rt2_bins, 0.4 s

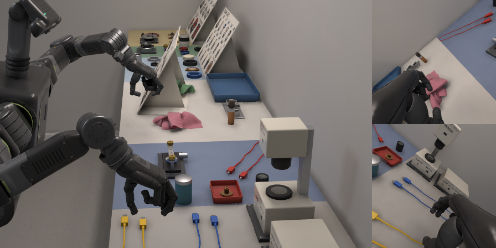R 404 -457 127, 0 0 -100, 100 -2 0, 50, tips 15 14 124, 24 79 125, 6 79 125, -10 40 66, -21 39 60. L 421 302 128, 0 0 -100, -100 2 0, 22, tips 16 -21 107, 16 -73 108, 6 -43 74, -10 -40 66, -21 -39 59. Base. Camera 381 -1491 733, 9 93 -37, 99 -10 0

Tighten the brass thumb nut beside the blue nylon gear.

0 128 128 128 128 128 128 123 128 128 128 128 128 128 128 128 128 128 128 128 128 128 128 128 128 128 128 128 128 195 128 128 128 128 128 128 128 128 128 128 128 128 128 128 128 128 128 128
